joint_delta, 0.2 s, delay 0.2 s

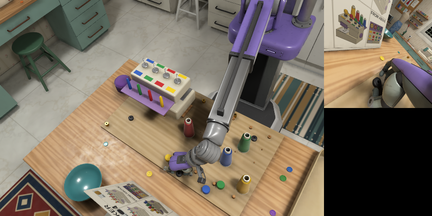R joints -10 81 257 -37 -73 83, 836 27 13, 0 0 -100, 42 -91 0, 18, tips 17 22 105, 17 74 105, 7 36 86, -8 31 78, -18 32 70. Torso joints 693. Base. Camera 1132 288 1037, -42 -40 -81, -56 82 -11

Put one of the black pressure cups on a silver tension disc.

R500497501500502502499t500502500i500498501m500500500r500500500l500500500 B500500500
